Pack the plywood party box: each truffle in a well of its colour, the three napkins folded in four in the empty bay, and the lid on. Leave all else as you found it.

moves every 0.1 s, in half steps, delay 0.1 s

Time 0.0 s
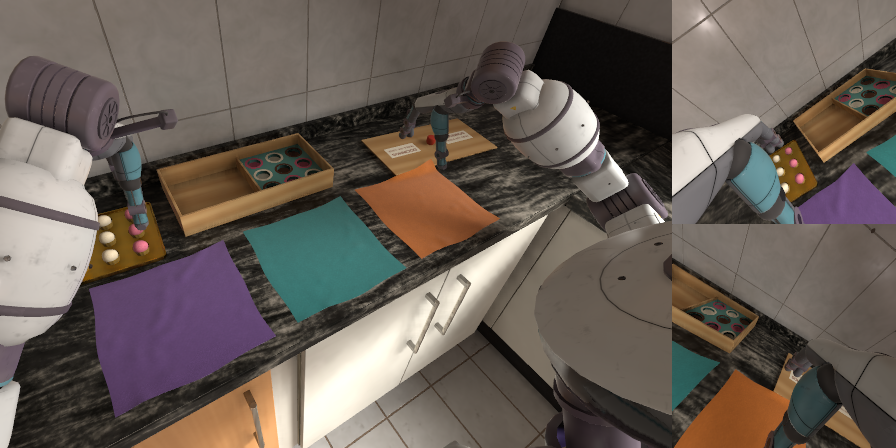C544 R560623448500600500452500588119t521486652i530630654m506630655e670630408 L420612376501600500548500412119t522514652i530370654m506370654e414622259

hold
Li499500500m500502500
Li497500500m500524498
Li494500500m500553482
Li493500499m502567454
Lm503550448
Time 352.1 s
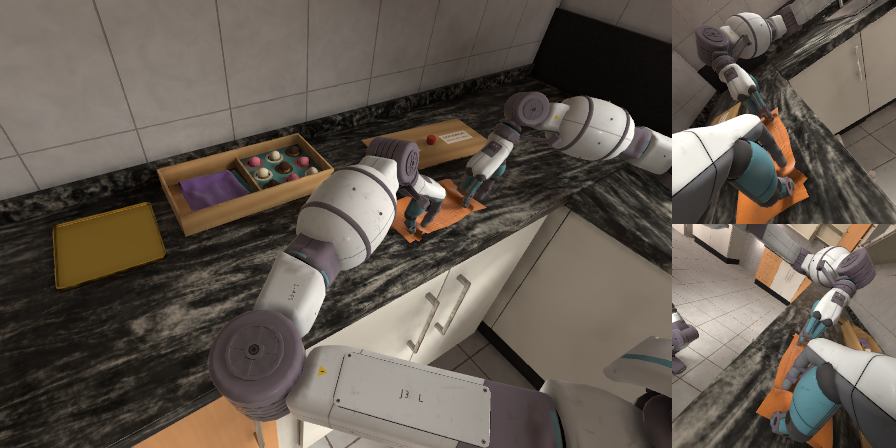C544 R603660446500600500418500442023t522528653i523588654m509555592e730624441 L561660416500600501419501442006t521457653i523415654m509446589e484622306

R495472497 L487468529t500514500i500498500e505482524
R489474498 L482478542m500500503e509484535
R485478495 L478484551e509492537
R480480492 L476488556e512496540
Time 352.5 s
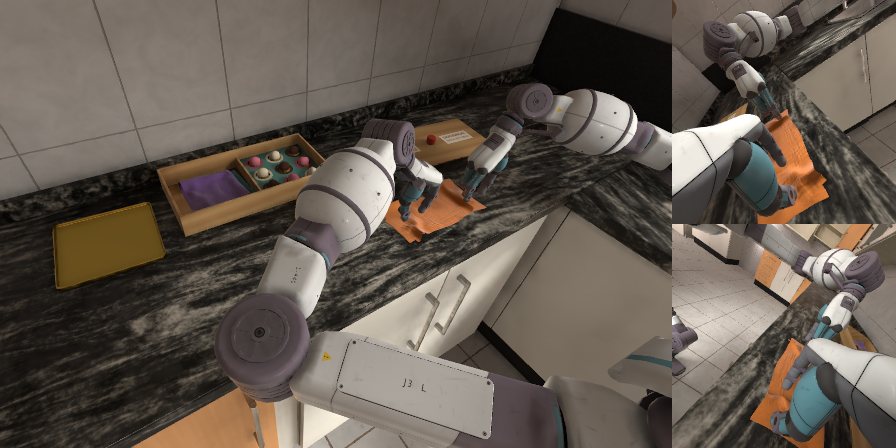C544 R601654445500600500418500442023t522528653i523588654m509555592e728622442 L558654423500600501419501442020t521470653i523414654m509446593e485619310

R480484490 L476490552e511496536
R482484491 L480488543
R486490493 L486492533
R489490494 L491492526
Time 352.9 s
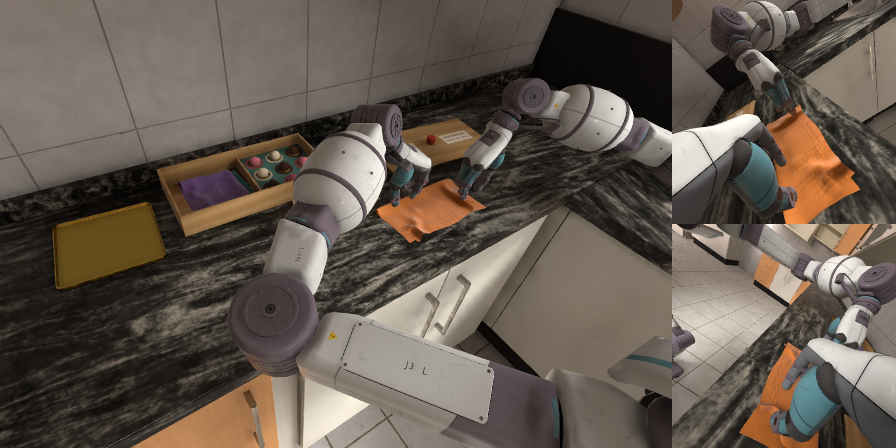C544 R597651444500600500418500442023t522528653i523588654m509555592e724621443 L553652434501600500419501442021t521471653i523413654m509446593e487619318

R491494498 L493496516
L495496507
L498498502
hold
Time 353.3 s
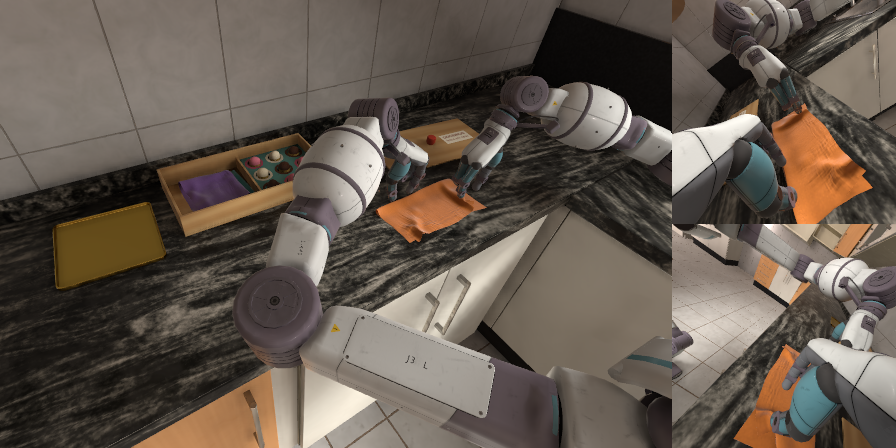C544 R596650443500600500418500442023t522528653i523588654m509555592e722620444 L552651437500600501419501442021t521471653i523413654m509446593e489618322

hold
hold
R493504493 L505502505
R485506487 L513506514500502500500
R476508482 L523508522
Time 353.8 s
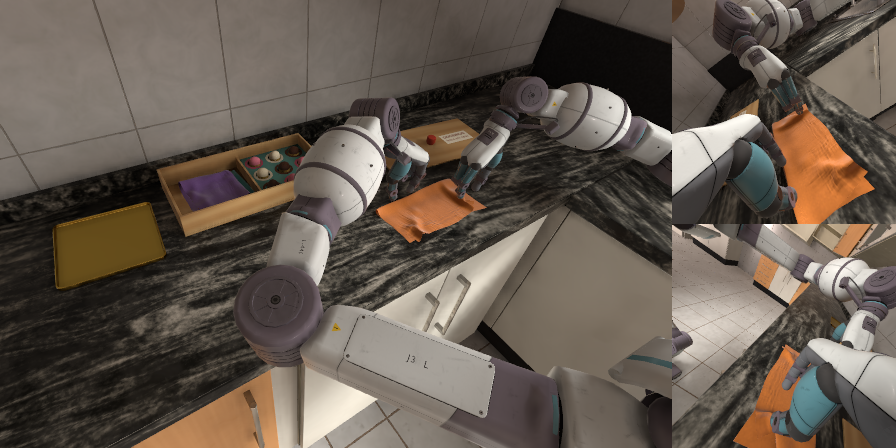C544 R595650442500600500418500442023t522528653i523588654m509555592e722620444 L553651438500600501419501442021t521471653i523413654m509446593e489619322

R469510480 L526510527
R466512474500502500500 L530510529500502500500e514498532
R466512474 L530512529e514496530
R467512476 L530512527
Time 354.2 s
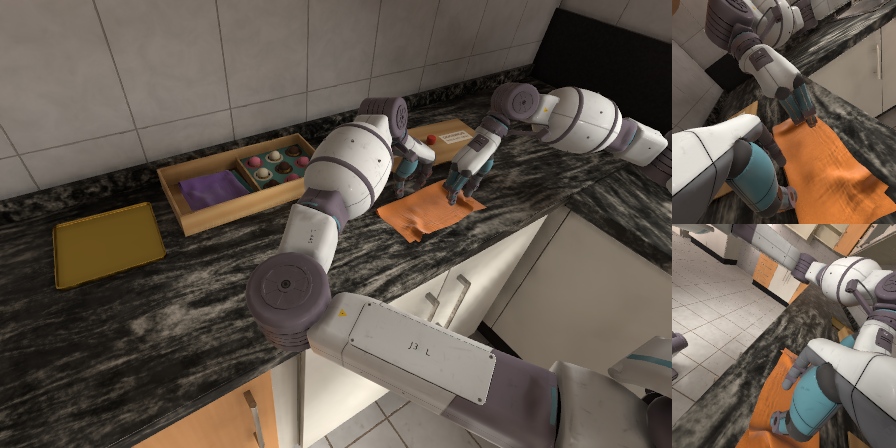C544 R589652437500600500418500443023t522528653i523588654m509555592e717621445 L558653443500600500418500443021t521471653i523413654m509446593e492619328

R469516478 L527516525
R472516481 L527516521
R476514484 L524514518
R482510489 L519510513
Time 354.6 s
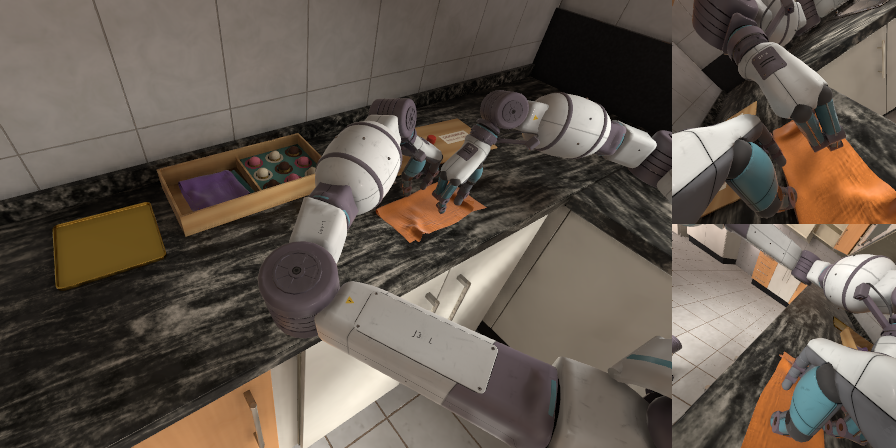C544 R582655433500600500418500443023t522528653i523588654m509555592e712622446 L564657448500600500418500443021t521471653i523413654m509446593e495620335

R486506493 L512508508
R493502495 L505504503
hold
R500500498 L500500500
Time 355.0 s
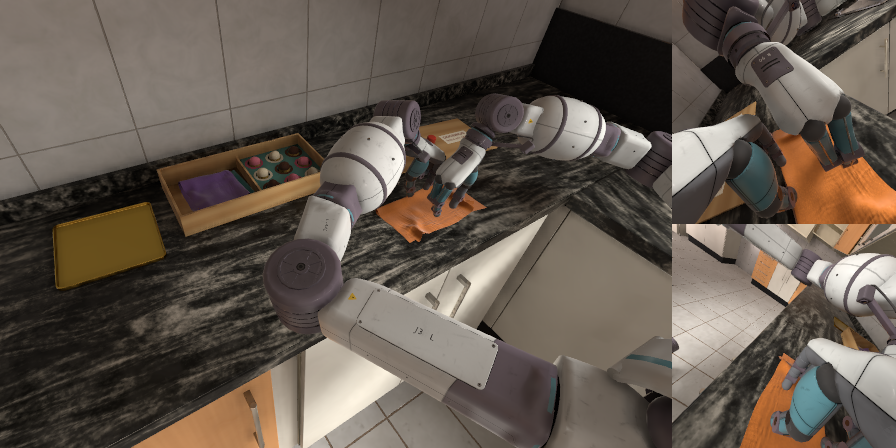C544 R580657431500600500418500443023t522528653i523588654m509555592e709623446 L567658450500600501418500443021t521471653i523413654m509446593e496621337

hold
R500502500 L500502500
R500508500 L500508500
R500514500 L500514500
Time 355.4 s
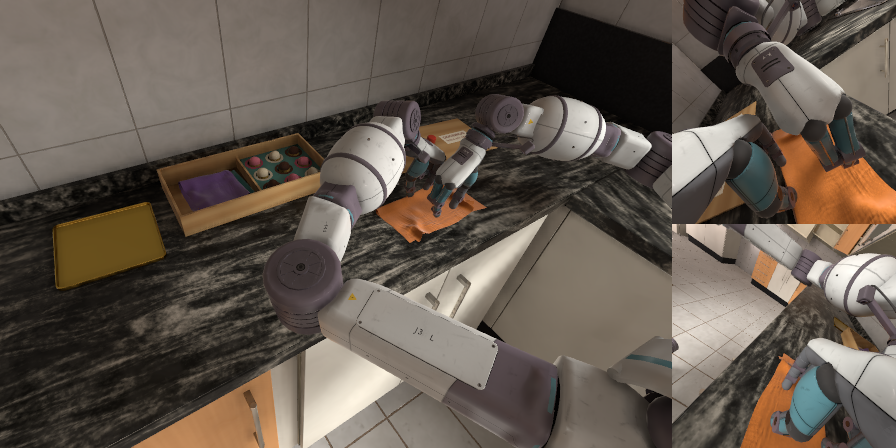C544 R580657431500600500418500443023t522528653i523588654m509555592e709623446 L567658450500600501418501443021t521471653i523413654m509446593e496621337

R500518500 L500516500
R500518500e506500499 L500516500
R500518500 L500516500
R500516500 L500516500
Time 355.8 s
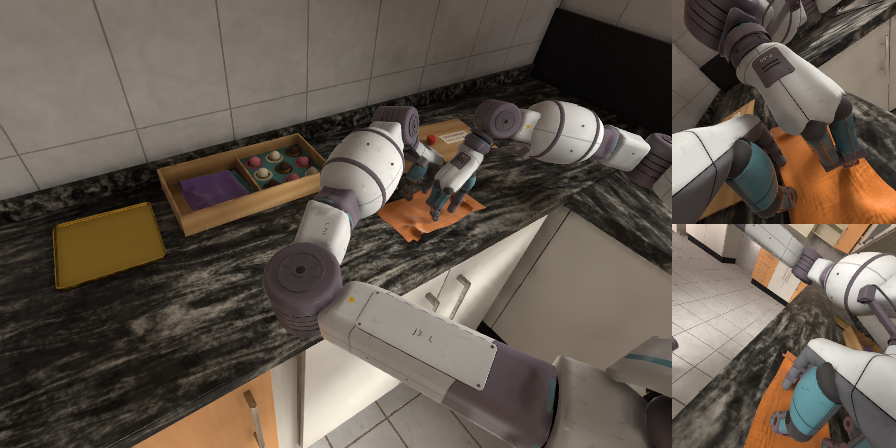C544 R580661431500600500418500443023t522528653i523588654m509555592e709624446 L567661450500600501418501443021t521471653i523413654m509446593e496623337

R500512500
Rt500505500i500497500
Rt501512498i501490498m500500496 Li499499501
Rt501518496i502484496
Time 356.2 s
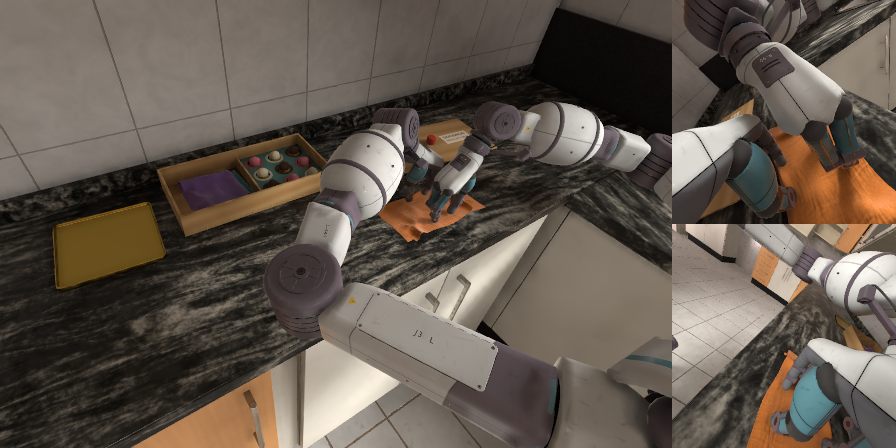C544 R580661431500600500418500443021t521529653i522587654m509554592e710624446 L567662450500600501418500443021t521471653i523413654m509446593e496623337

Rt501515497i502487497m500500496
Rt501505499i501496500m500500496 Lt501500501
Rt500497502i499503502m500500496
Rt501499501i500500501m500500496 Lt500498500i500503500
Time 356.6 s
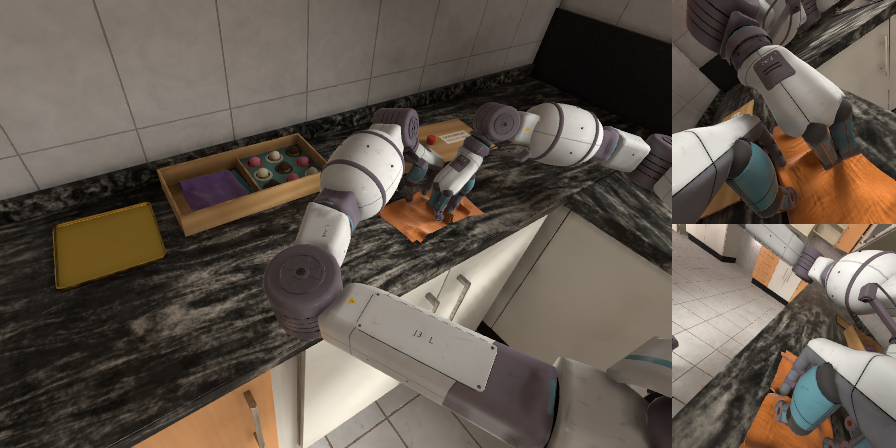C544 R580662431500600500418500443000t522544650i525574652m509555587e710624446 L567662450500600501417501443021t521471653i522414655m509446593e496623336

Rt501507499i501493499m500500496 Lt501495500i501506500
Rt501510498i501490498m500500496 Lt500494500
Rt501510498i501491498m500500496 L498510500i501507500
Rt501508498i501493498m500501497 Lt500496500i501507500
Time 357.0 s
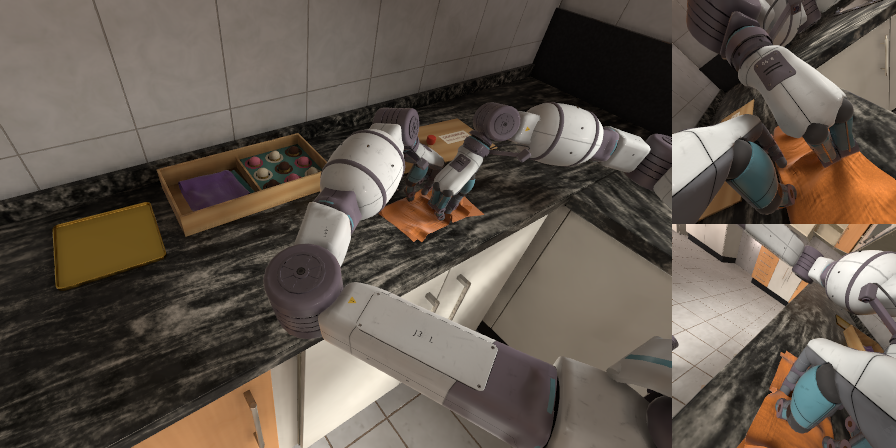C544 R580662431500600500418500443000t522548650i525569652m509555582e710624446 L567662450500600501418501443015t521467653i523416655m509446593e496623337

Rt501508498i501493498 Lt500496500i501508500
Rt501509498i501492498 Lt500495500i501509499
Rm500500499 Lt500495500i501511499
Rt501510497i501491497 Lt500495500i501511499
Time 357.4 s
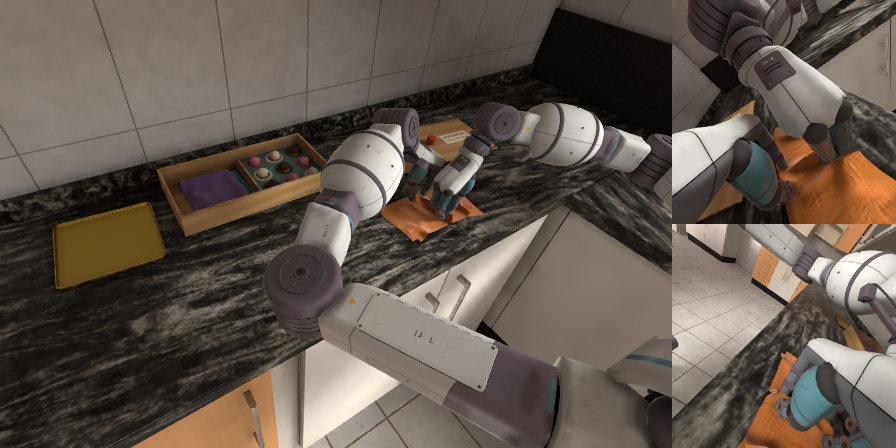C544 R580662431500600500418500443000t522548651i525569652m509556579e710624446 L567662450501600502418502443008t521462653i523420656m509446593e496623336

Ri502490497 Lt500495500
Lt500495500i502511499
Lt500495500i502511499
Rt501511496i501490496 Lt500495500i502512498
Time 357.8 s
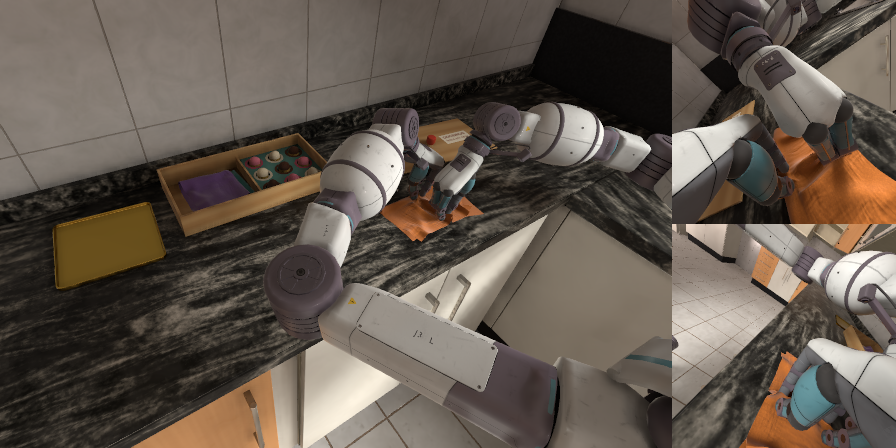C544 R580662431500600500418500443000t522548651i525569653m509555579e710624446 L567662450501600502418502443000t522456654i524426657m509446593e496624336

Lt500495500i502512497
Lt500498499i501506498
Lt500492497i501510496m500500498
Lt501486495i502516494m500501496
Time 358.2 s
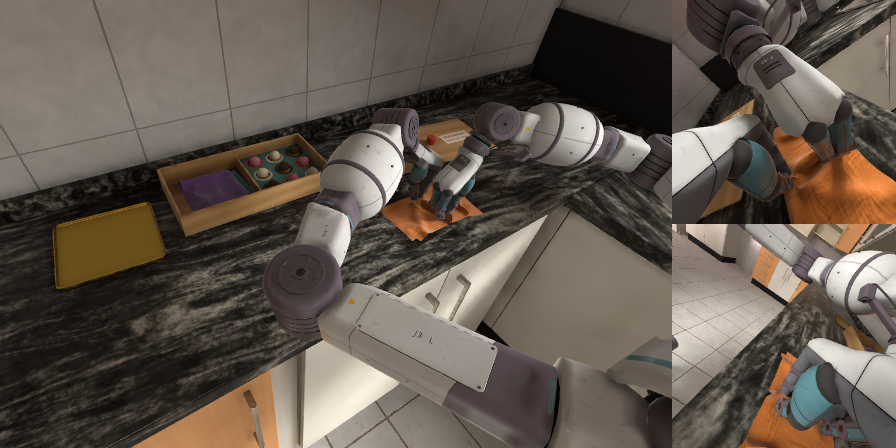C544 R580662431500600500418500443000t522548651i525569653m509555579e710624446 L567662450500600501418501443000t522453653i525435655m509446593e496623336

Lt502482494i504520493
Lm500500496
Lm500500496
Lt502484495i493511495m500500496
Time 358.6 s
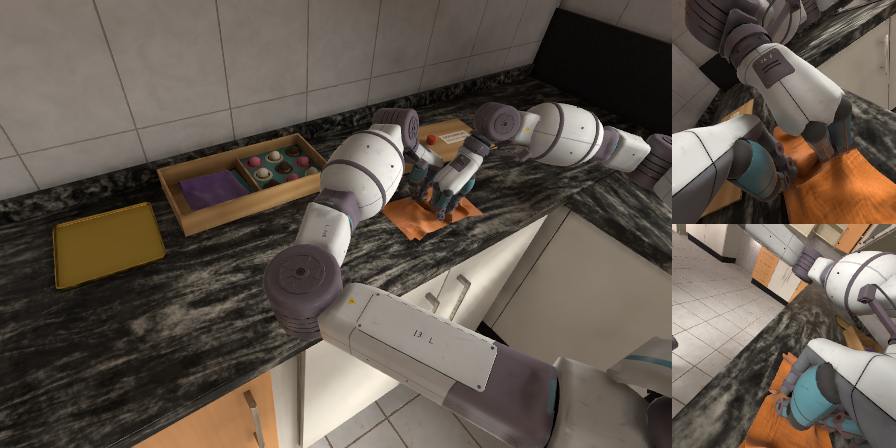C544 R580662431500600500418500443000t522548651i525569653m509555579e710624446 L567662450500600501418500443000t520448652i535444653m509446589e496623336

Lt503486495m500500496
Li494511494m500500496
Li500515493m500500496
Lt510486496m500500496
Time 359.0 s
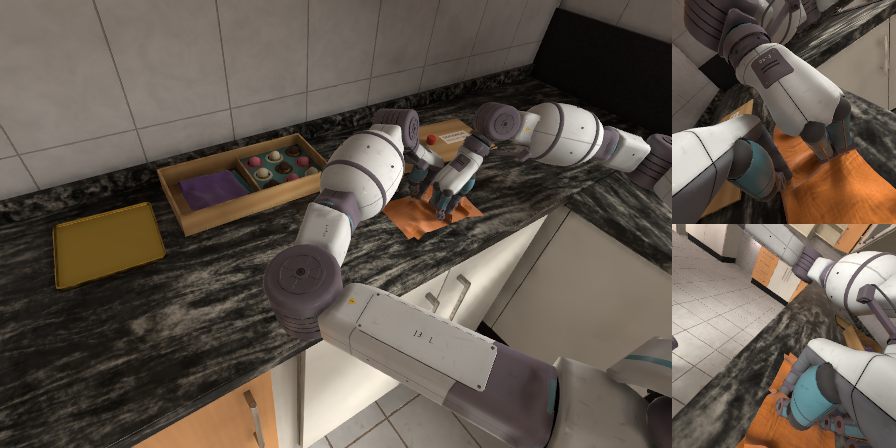C544 R580662431500600500418500443000t522549651i525569653m509555579e710624446 L567663450500600501418501443000t513447651i526442653m509446583e496623336

Lm500499497
Lm500499498
Lm500498498
hold
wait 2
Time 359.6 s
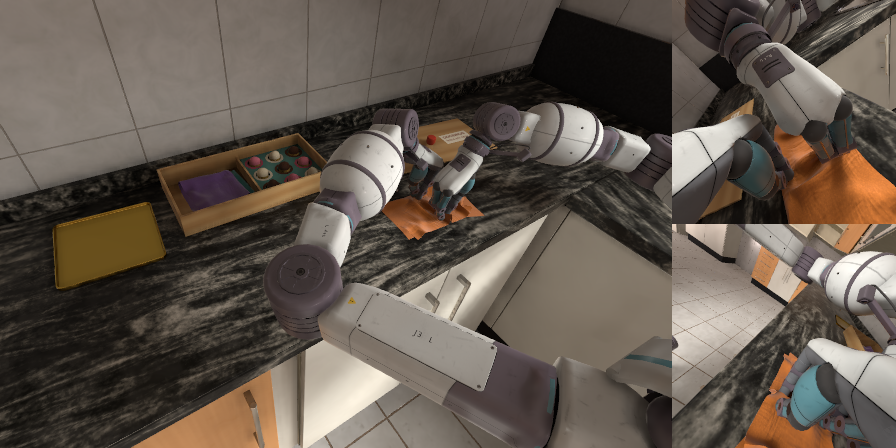C544 R580662431500600500418500443000t522549651i525569653m509555579e710624446 L567663450500600501418501443000t514446651i529443653m509444579e496623336

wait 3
R500500502 L498500500
R500492502 L498494500
R500482500 L500484500
R500474498 L502474500e501484504
R500472498 L502470500e501480506
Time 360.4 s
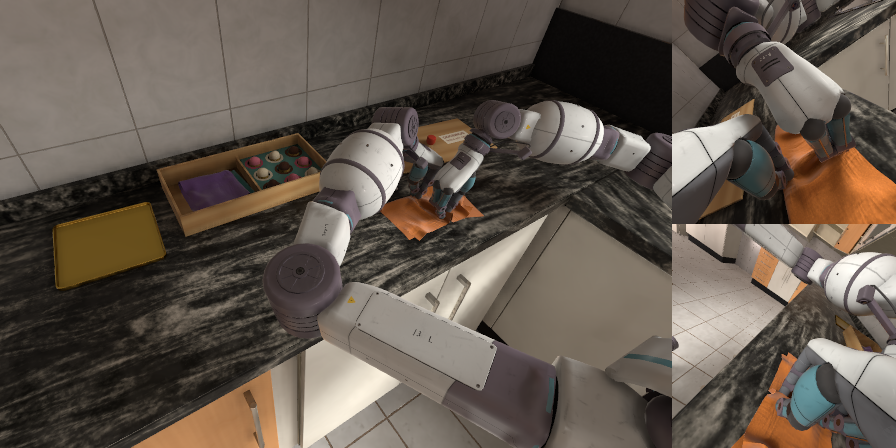C544 R580660431500600500418500443000t522549651i525569653m509555579e710624446 L566661450500600501418501443000t515446651i529443653m509444579e496623337

R500472500 L500470500e501484504
R500472502 L500474500e501484504
R500472502 L498472500t507502501i497496501
R500476500 L500474500m500501505
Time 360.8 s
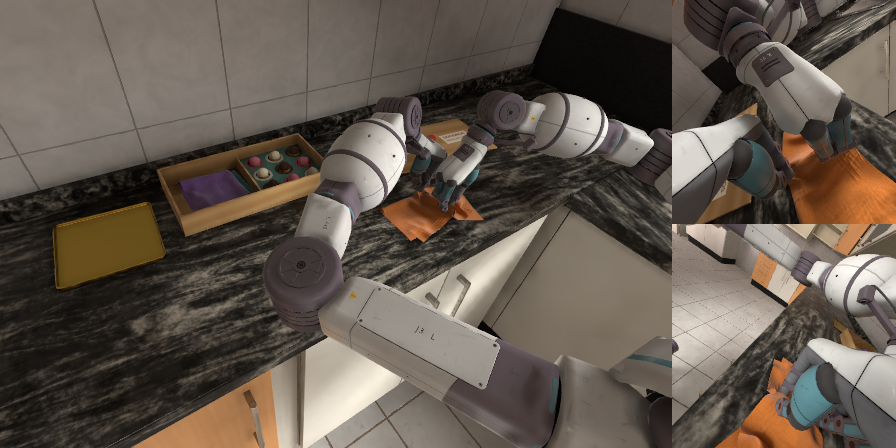C544 R580654431500600500418500443000t522549651i525569653m509555579e709621446 L567655450500600501418501443000t515445651i529443653m509444579e496619337

R500478498 L500480500t508488496i499511495
R500484500 L500486500t509489497i501511496m500500501
R500488500 L500490500t508496499i501503499m500500496
Lt508502501i501497501m500500496
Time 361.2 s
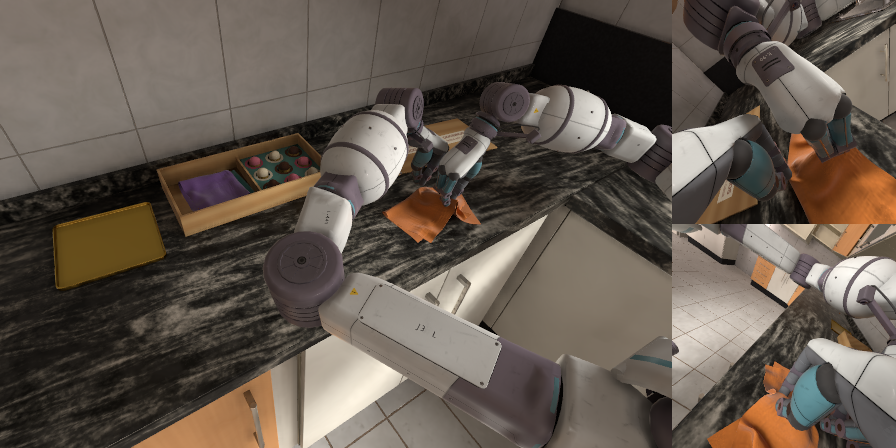C544 R580649431500600500418500443000t522549651i525569653m509555579e709619446 L566650450500600501418501443000t513447651i526441653m509445583e496617338

R500498500 L500498500t507505502i500494502m500501502
Lt506503501m500501507
Lm500501509
Lt504499499i500499500
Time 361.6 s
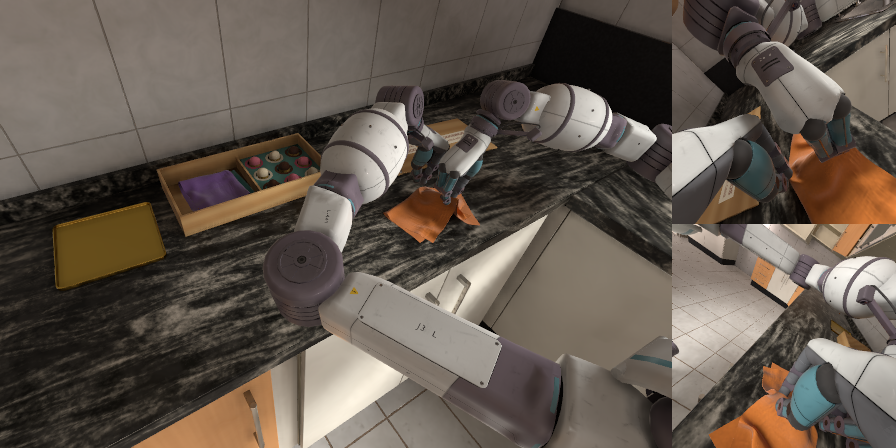C544 R580648431500600500418500443000t522549651i525569653m509555579e708618446 L567650450500600501418501443000t516451652i527437655m509446582e496617338

Lt502498499
R500504500 L500502500498500498500t502503500i500496501m500500502
R500508500 L500502500495500497500t501514501i498484501m500500503
R500512500 L500502500495500497500t501521501i497476502m500499504
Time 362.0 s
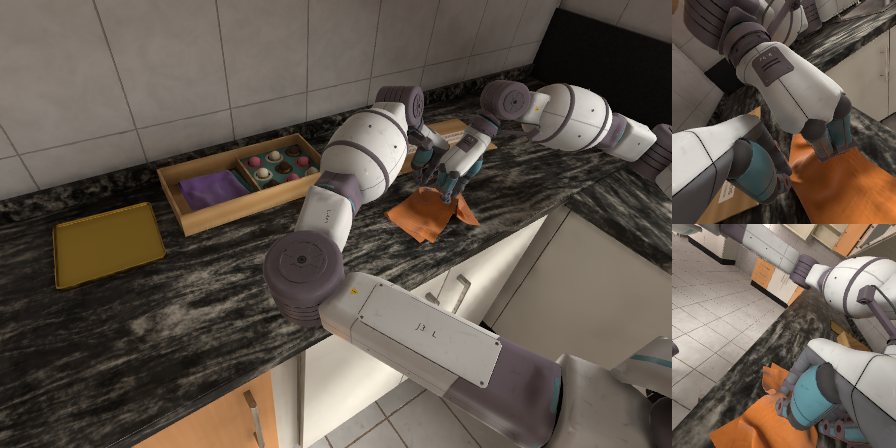C544 R580649431500600500418500443000t522549651i525569653m509555579e708618446 L567650450501600500418501443000t519451652i527435655m509446588e496617338

R500516500 L500504500493500495500i497480499
R500516500 L500504500491500494500
R500516500 L500504502491500494500t501503500i499497498
R500516500 L500504500493500495500
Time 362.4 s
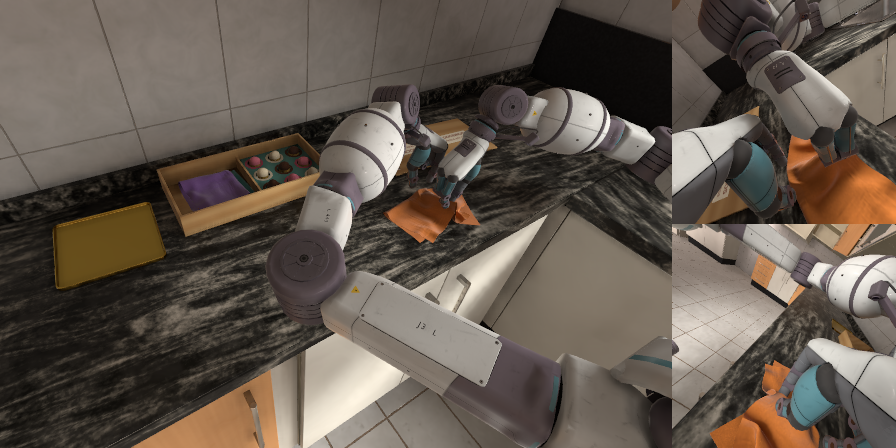C544 R580652431500600500418500443000t522549651i525569653m509555579e709620446 L567650449504600495418501443022t520471653i524412656m509445592e497618339

R500518500 L500506500493500495500i499501500
R500518500 L500510498495500497500i499501500
R500518500 L504516497495500497500
R500514500 L503518495498500498500
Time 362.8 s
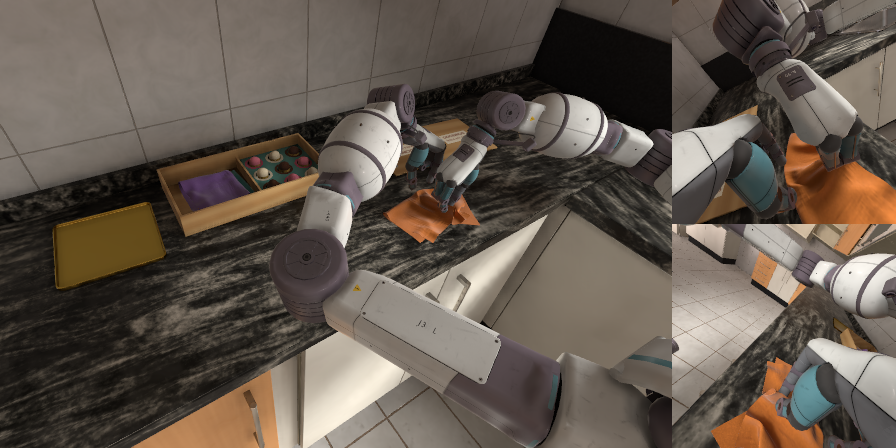C544 R580655431500600500418500443000t522549651i525569653m509555579e709622446 L567652449507599490418501443023t521472653i523412655m509445592e498619341

R500512500 L503516495
R500508500 L501514496
R500506500 L502510498e497496496
L502506500e500498500
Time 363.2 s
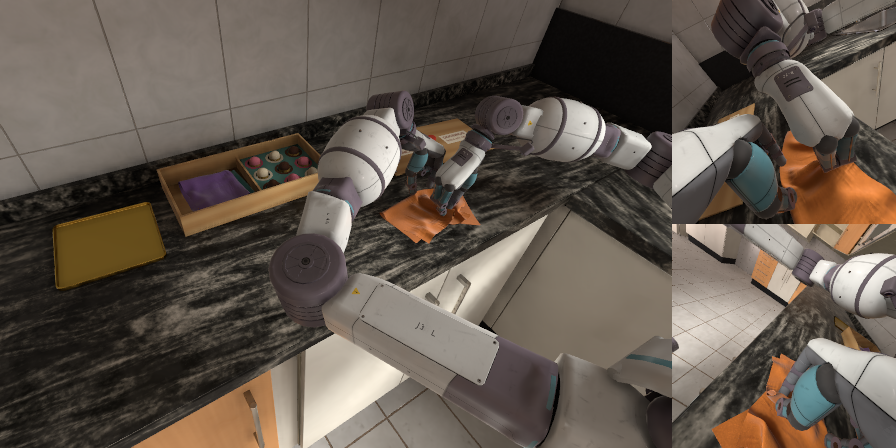C544 R580658431500600500418500443000t522549651i525569653m509555579e709623446 L568655448508599489418500443023t521472653i523412655m509445592e498621340

R500502500 Le500498500
L500500500
hold
hold
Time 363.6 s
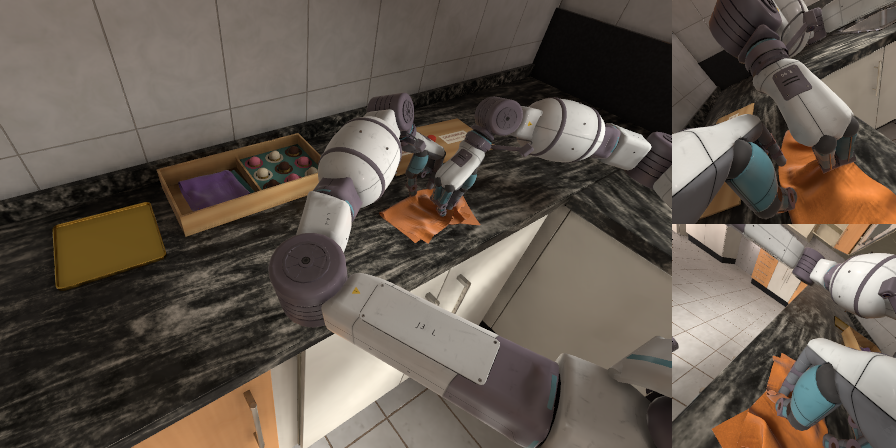C544 R580658431500600500418500443000t522549651i525569653m509555579e709623446 L568656448508599489418500443023t521472653i523412655m509445592e498621340

L502504498
R500502500 L504508497
R500504500 L505514495
R500504500 L505518495
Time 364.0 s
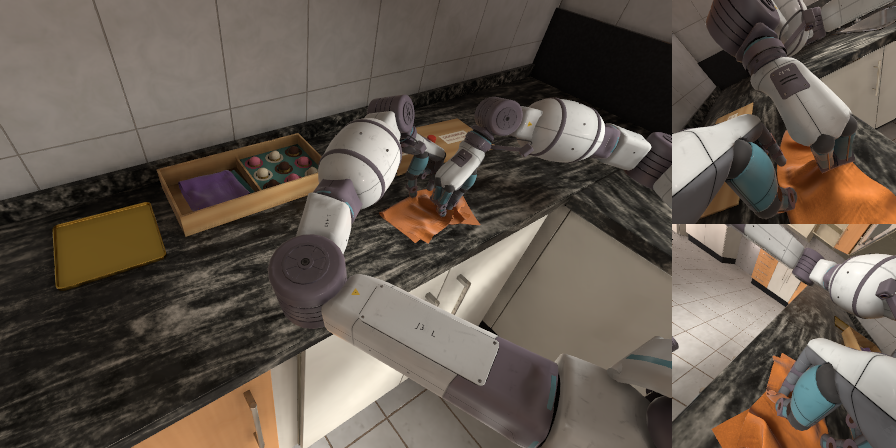C544 R580659431500600500418500443000t522549651i525569653m509555579e709623446 L568657448508599489418501443023t521472653i523412655m509445592e498621340

R500504500 L505520497
R500504500 L504520497
R500504500 L502518498
R500504500 L500516500
